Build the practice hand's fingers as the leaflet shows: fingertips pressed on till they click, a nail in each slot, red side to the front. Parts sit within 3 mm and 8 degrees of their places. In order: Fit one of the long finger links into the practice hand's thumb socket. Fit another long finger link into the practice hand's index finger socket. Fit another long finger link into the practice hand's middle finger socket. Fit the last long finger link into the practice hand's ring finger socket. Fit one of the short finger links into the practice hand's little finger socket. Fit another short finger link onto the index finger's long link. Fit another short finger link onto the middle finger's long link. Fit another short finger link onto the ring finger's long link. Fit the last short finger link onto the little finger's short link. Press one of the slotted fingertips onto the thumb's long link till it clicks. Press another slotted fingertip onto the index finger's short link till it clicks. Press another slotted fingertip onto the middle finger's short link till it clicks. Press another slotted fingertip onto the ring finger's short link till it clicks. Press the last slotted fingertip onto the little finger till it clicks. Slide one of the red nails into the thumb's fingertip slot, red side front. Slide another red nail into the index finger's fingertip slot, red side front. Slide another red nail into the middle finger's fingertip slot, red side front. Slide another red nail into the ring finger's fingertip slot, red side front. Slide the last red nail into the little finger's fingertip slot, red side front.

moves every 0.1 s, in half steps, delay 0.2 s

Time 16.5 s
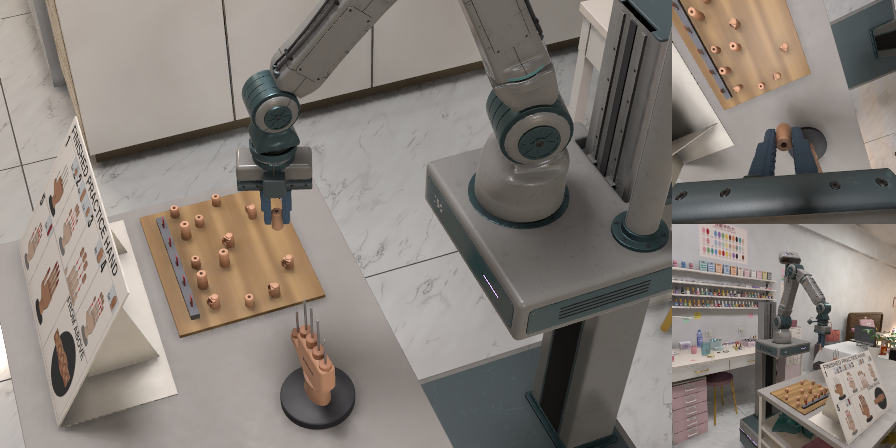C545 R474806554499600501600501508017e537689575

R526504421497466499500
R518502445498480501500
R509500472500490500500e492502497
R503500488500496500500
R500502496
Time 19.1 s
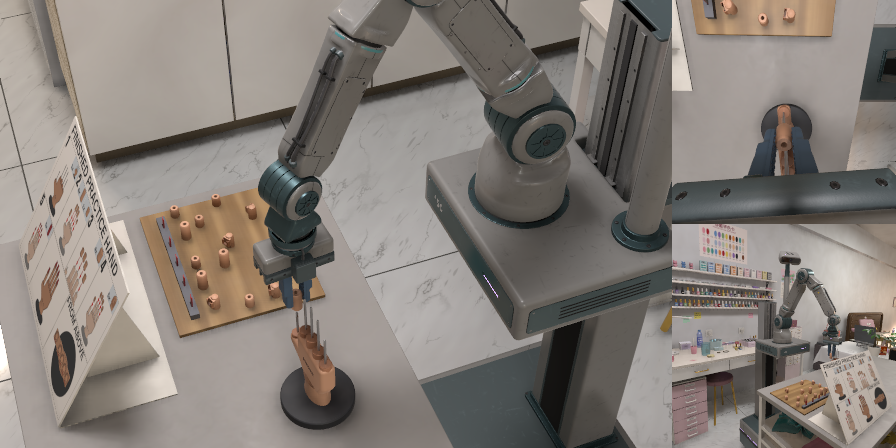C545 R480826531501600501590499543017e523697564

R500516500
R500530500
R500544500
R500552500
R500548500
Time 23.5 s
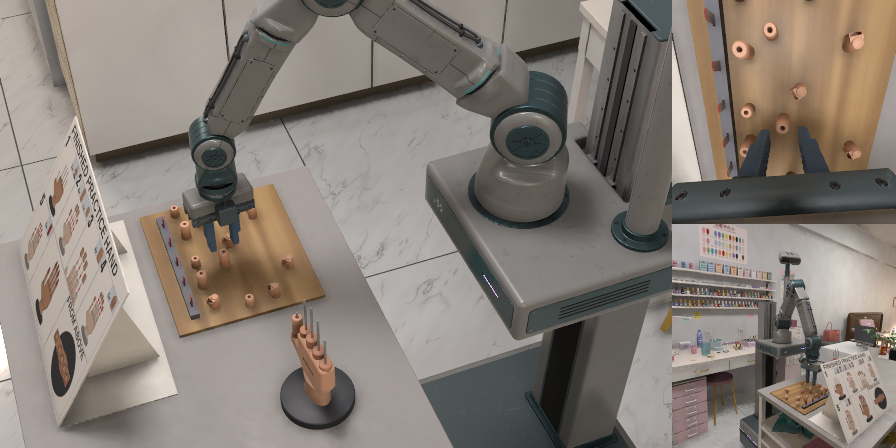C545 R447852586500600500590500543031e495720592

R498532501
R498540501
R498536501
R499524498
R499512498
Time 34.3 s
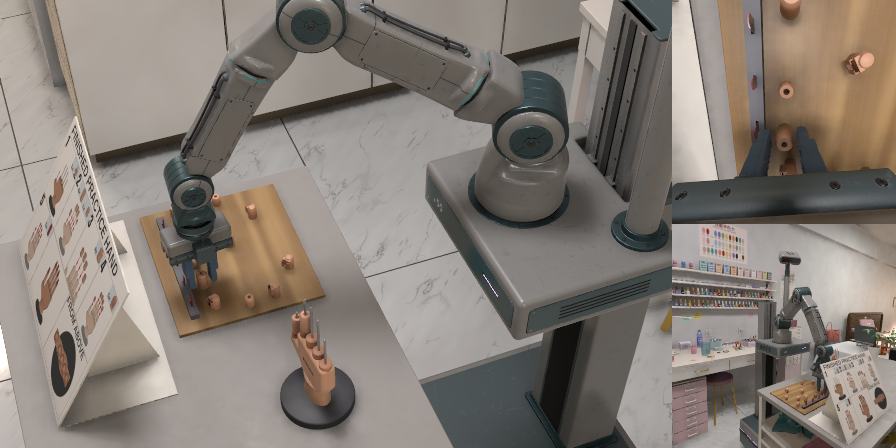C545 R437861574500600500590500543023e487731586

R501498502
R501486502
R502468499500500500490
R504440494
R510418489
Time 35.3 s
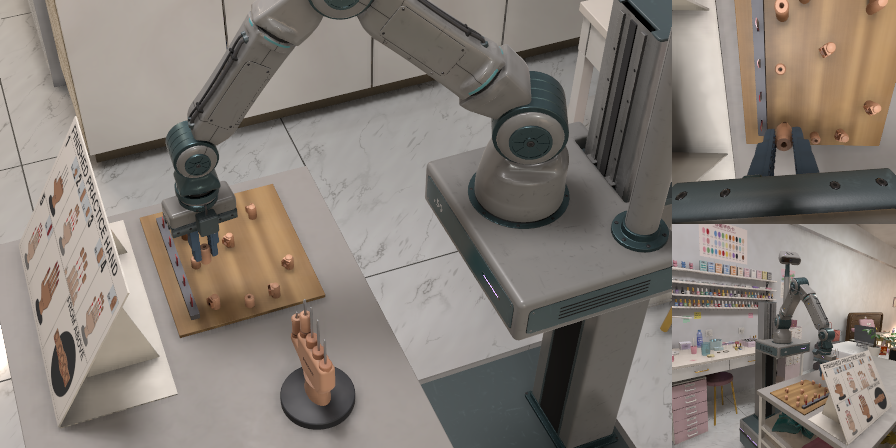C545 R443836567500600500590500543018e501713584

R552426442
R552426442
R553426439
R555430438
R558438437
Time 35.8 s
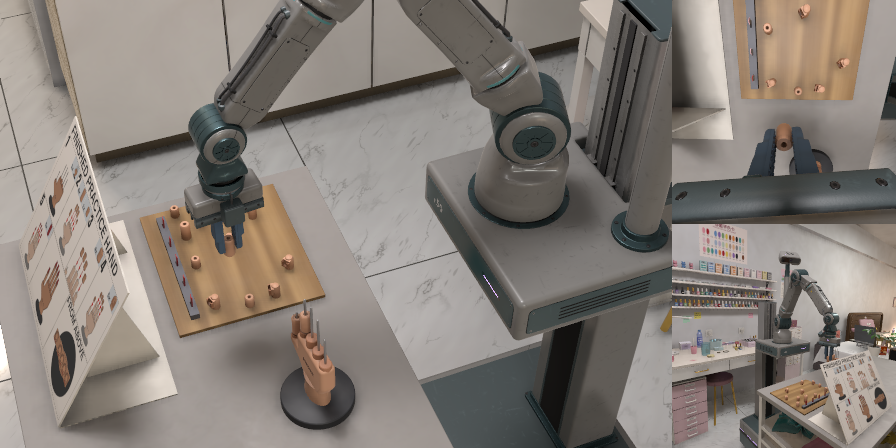C545 R455819554500600500590500543018e513701578

R562450430e550472485
R566464424
R569480423
R570494420
R569502423
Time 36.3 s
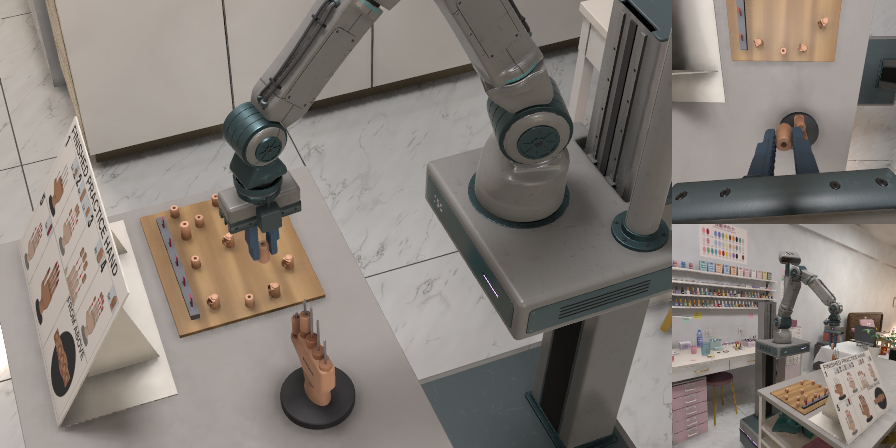C545 R470806536500600500590500543018e528693574

R564504430
R547502449
R527502469
R513500485
R505500493
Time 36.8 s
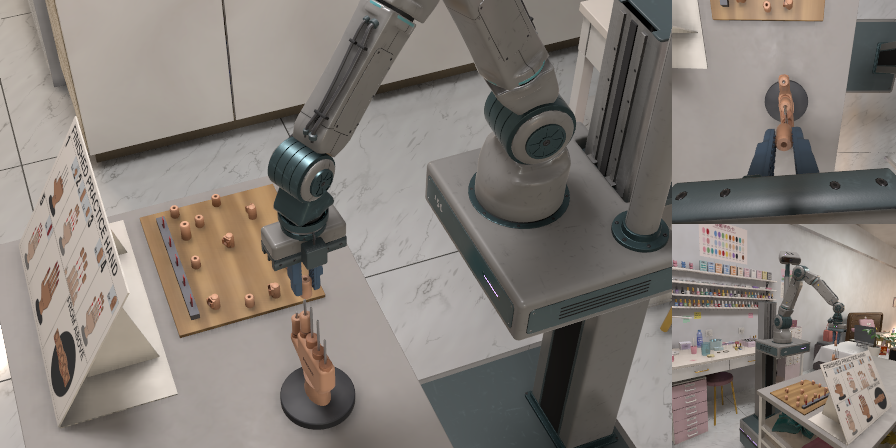C545 R485806520500600501590500543018e534691567

R503500496
hold
hold
hold
R500506500
R500512500503500501500
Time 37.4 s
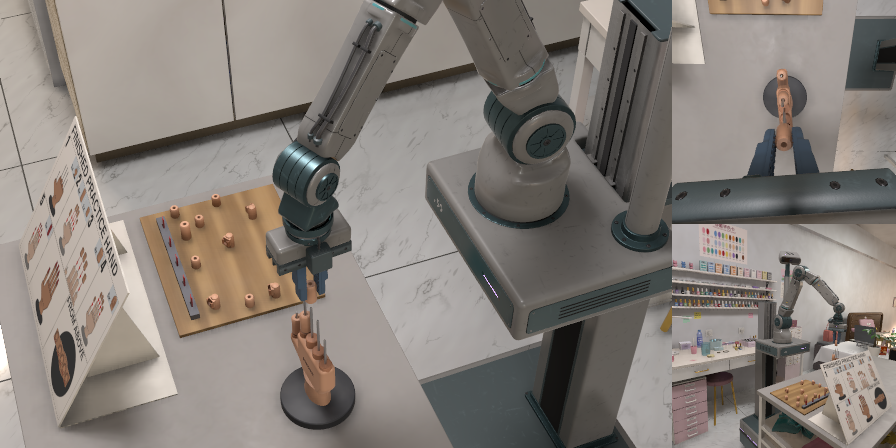C545 R486806518500600500590500543018e534691566

R500516500
R500516500
R498514501
R498518501
R500530500
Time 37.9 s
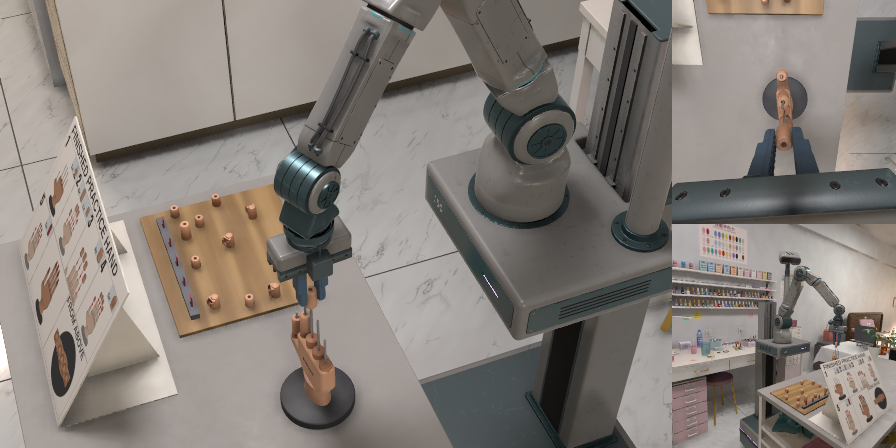C545 R486809518499600502590500543018e533692565

R502544499
R500552500
R500554500
R500552500e465522488
R500548500e468522489
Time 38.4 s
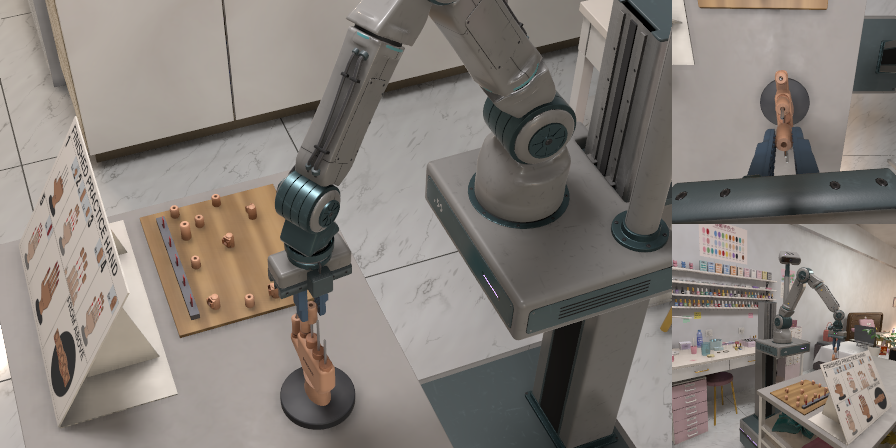C545 R486819518499600502590500543018e528695561

R500532500e480516490
R500516500
hold
hold
hold
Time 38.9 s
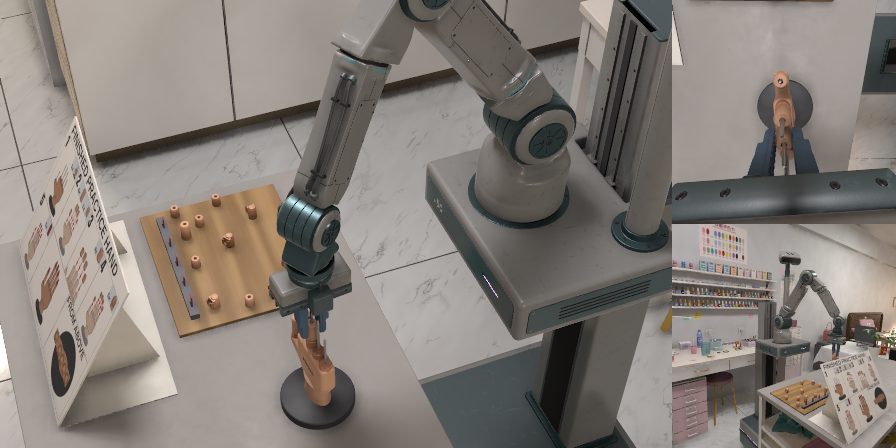C545 R486827518499600502590500543018e522699559

R500500500500500500513
hold
hold
hold
R500492500499500498500
R500478500497500499500
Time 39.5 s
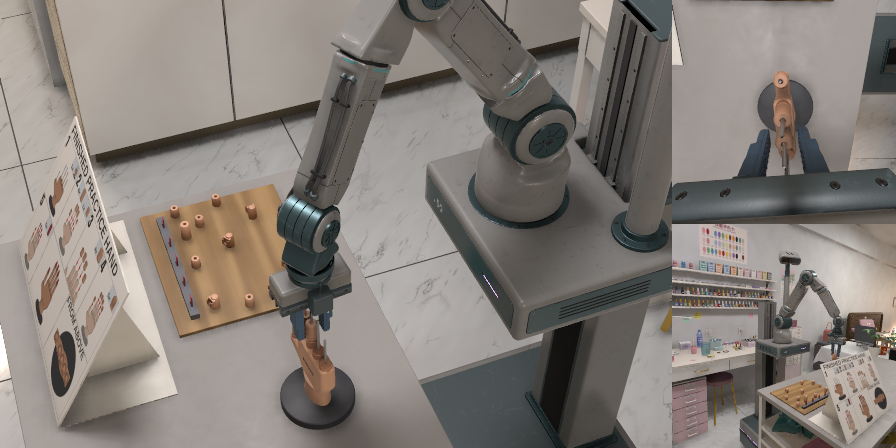C545 R486828518499600502590500543031e522699558

R499454503
R497426508
R483416526
R463424553
R444454578
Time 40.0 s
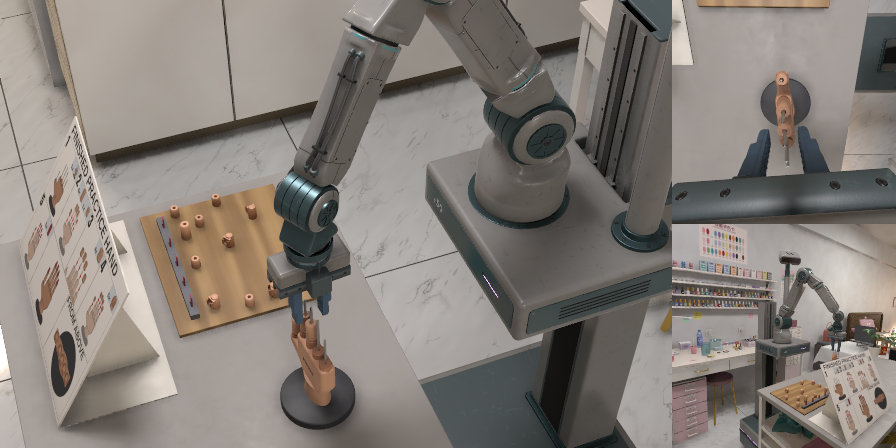C545 R486816519500600500590500543031e527695563

R434490594
R431522597
R431540597
R434550594e442528537
R438556592
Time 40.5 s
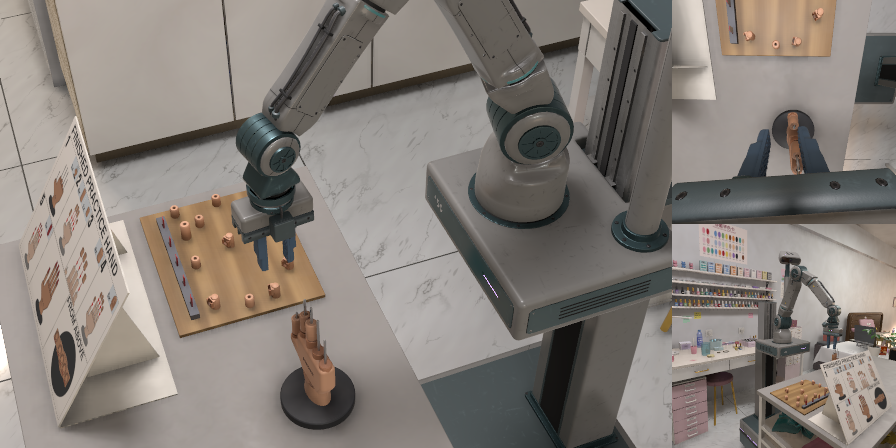C545 R471811540500600500590500543031e528693573

R437558590
R437560590
R437558590
R438558592
R438558592
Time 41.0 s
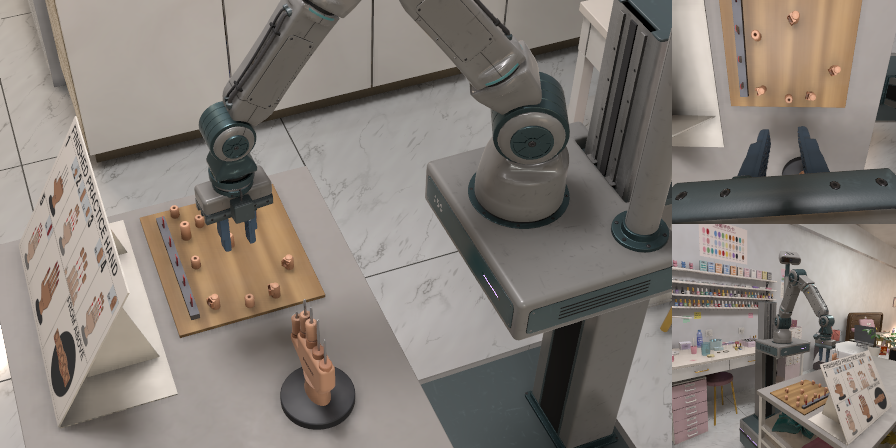C545 R454827565500600500590500543031e510704584

R438558589e447558552
R438558589e451562555
R437558590e453566554
R439556587
R443552580
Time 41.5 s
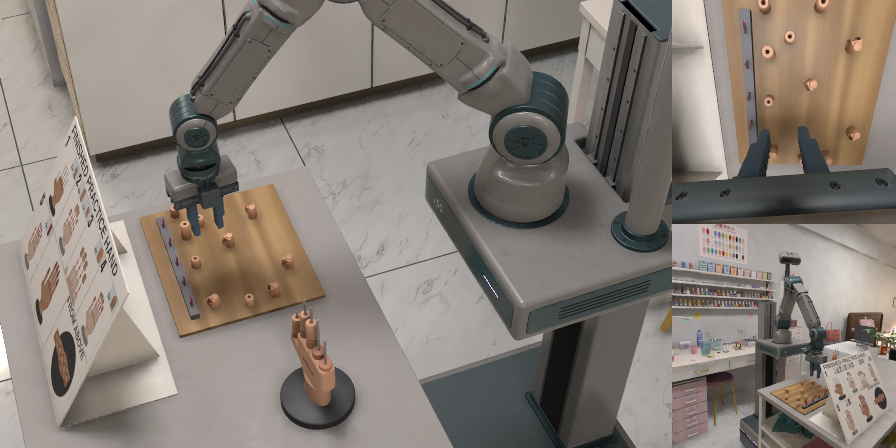C545 R439841586501600500590500543031e499715594

R458540565
R472526542
R486514522
R493506508
R495502504
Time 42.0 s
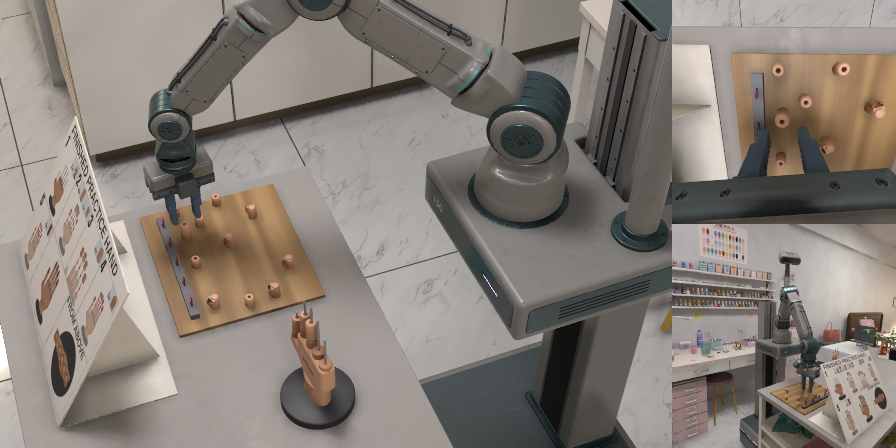C545 R428851602500600500590500543031e491730604

hold
hold
hold
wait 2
R500510500
R500520500
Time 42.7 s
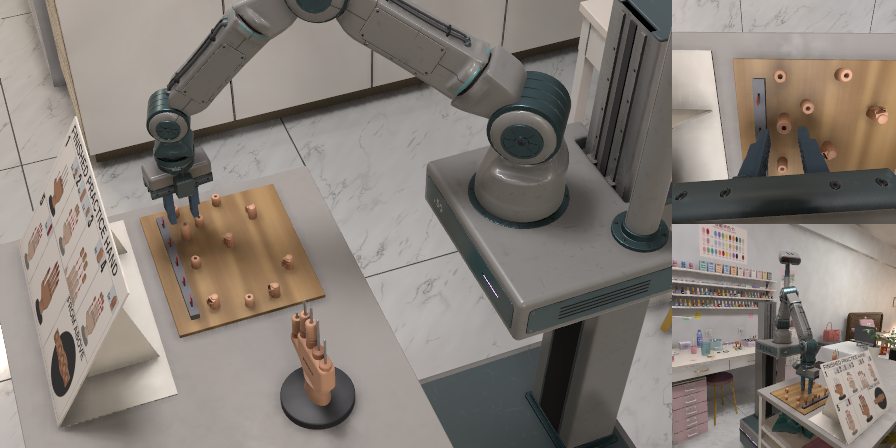C545 R428852603500600500590500543031e490731604

R500532500
R498538501
R500534500
R500524500
R500512500
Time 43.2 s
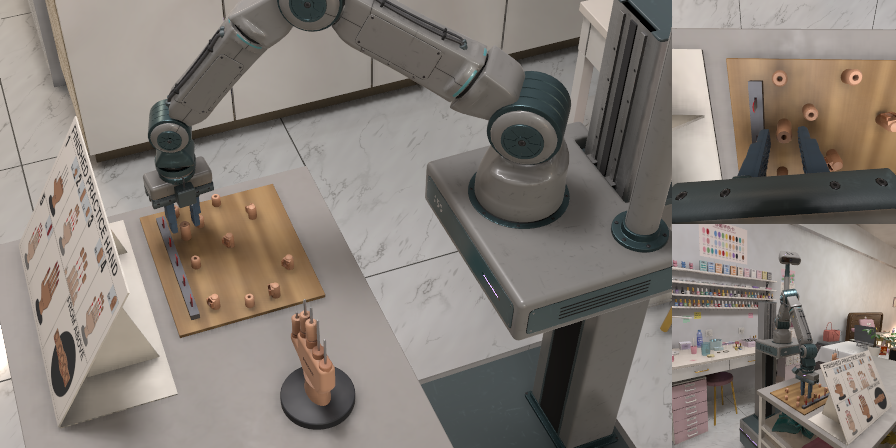C545 R428859603500600500590500543031e488735605

R501508502
hold
hold
hold
R500500500500500500481
hold
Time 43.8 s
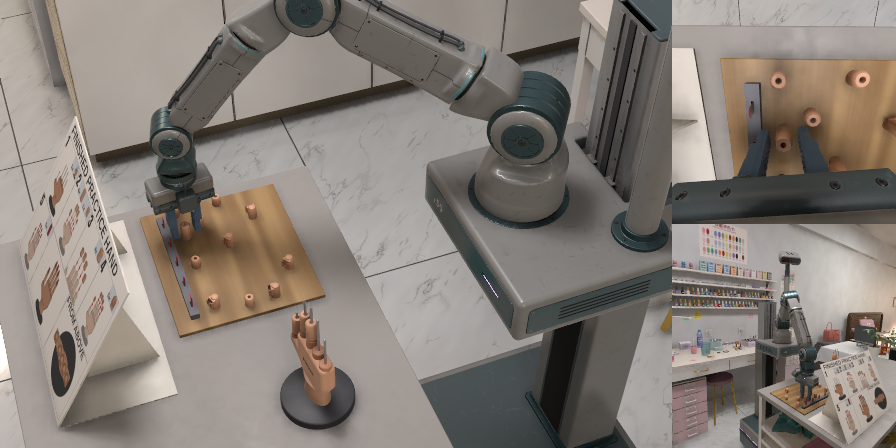C545 R428861604500600500590500543031e487737605

hold
hold
R500496500
R500486500500500500493
R501468497500500500504
R505440491e522458500
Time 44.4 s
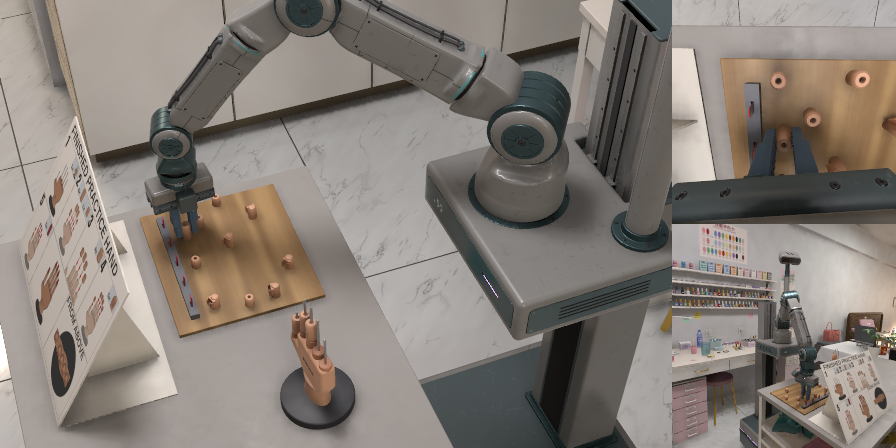C545 R428861604500600500590500543017e487737605

R513416481
R528406460
R544408439
R554422419
R562434411
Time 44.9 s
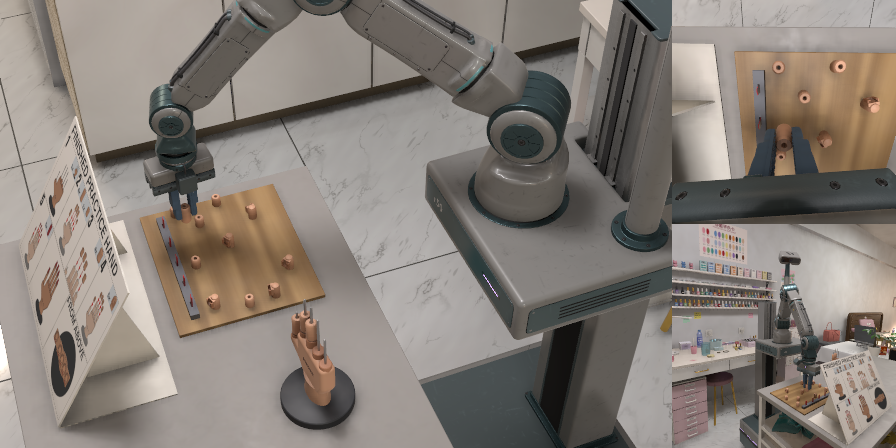C545 R430845600500600500590500543017e493725603

R565444405e551438453
R565444405e553442457
R565444405e554448456
R565444405
R565444405
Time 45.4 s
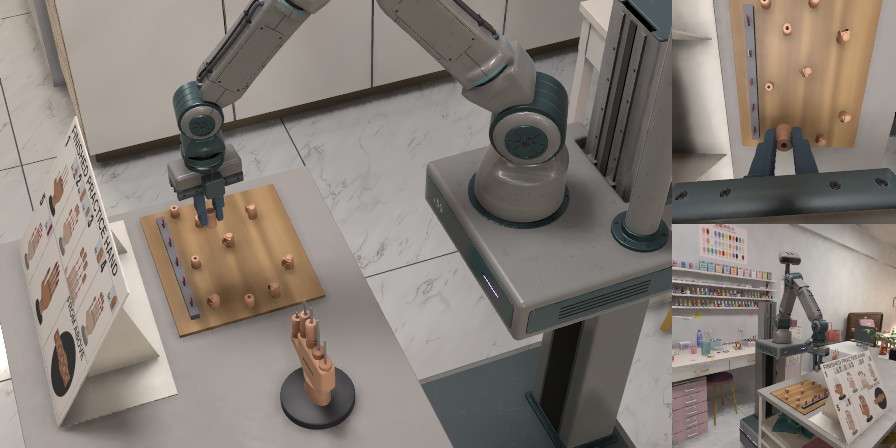C545 R445828577500600500590500543017e507707591

R565442405
R563444405
R565448405
R568458401
R570468400
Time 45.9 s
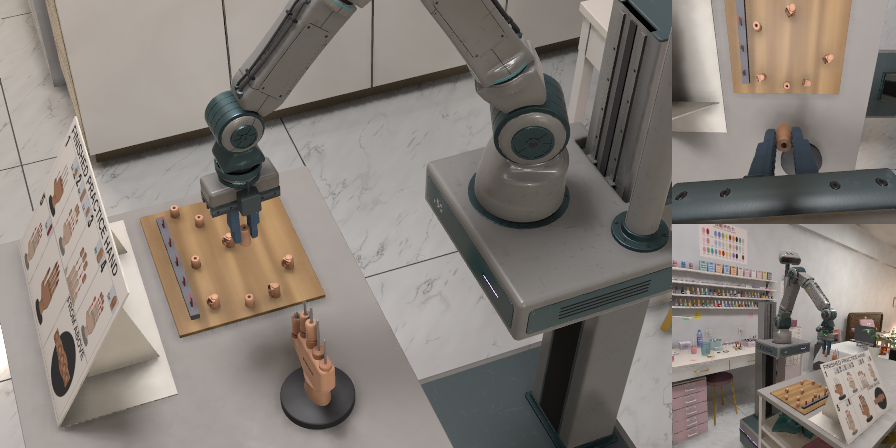C545 R462814553500600500590500543017e522696579

R571482397e528488471
R570492396
R566500402
R559504414
R542504440
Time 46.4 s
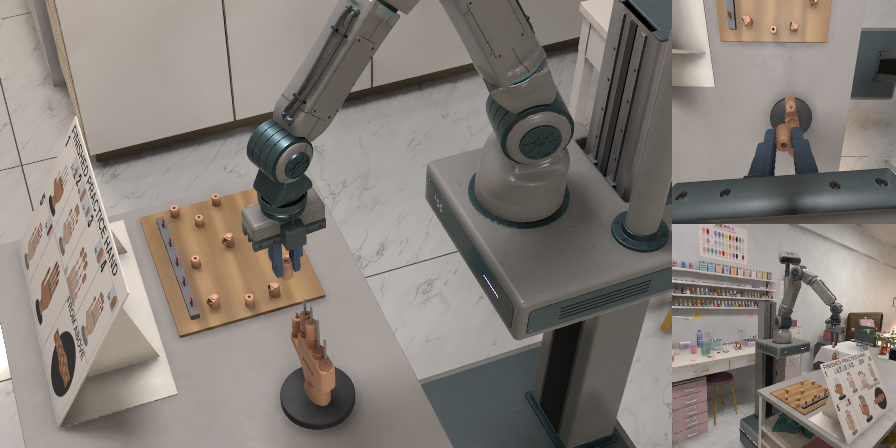C545 R479807527500600501590500543017e531692570

R525502464
R512500483
R505500491
R501500497
hold
